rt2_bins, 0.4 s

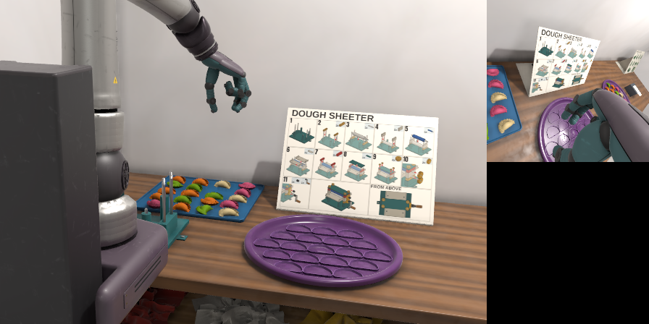R 515 -106 317, 0 0 -100, 61 -79 0, 40, tips 15 19 124, 24 74 125, 6 75 125, -10 40 66, -21 39 60. Base. Camera -701 -412 547, 94 20 -28, 22 -98 3

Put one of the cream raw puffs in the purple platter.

0 143 130 116 128 128 141 148 128 128 128 128 128 128 128 128 128 128 128 128 128 128 128 128 128 128
